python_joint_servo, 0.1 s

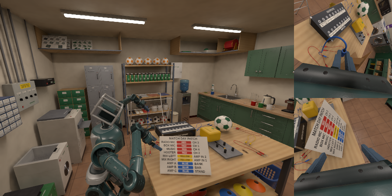R joints 96 56 -52 134 -102 103 -114, 412 -199 333, 71 7 -70, 10 -100 -1, 110. L joints 152 64 -102 119 -85 91 -81, 410 279 430, 73 6 -68, 51 -71 48, 13. Torso joints 387. Base. Camera 240 -962 862, 13 96 -23, 99 -13 -1
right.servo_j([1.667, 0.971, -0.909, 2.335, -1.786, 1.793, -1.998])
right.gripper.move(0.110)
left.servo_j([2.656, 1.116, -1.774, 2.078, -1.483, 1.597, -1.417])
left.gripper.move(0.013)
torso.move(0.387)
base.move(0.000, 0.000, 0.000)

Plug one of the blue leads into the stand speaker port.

right.servo_j([1.665, 0.973, -0.909, 2.337, -1.787, 1.791, -1.997])
left.servo_j([2.668, 1.076, -1.702, 2.001, -1.517, 1.708, -1.652])
left.gripper.move(0.000)
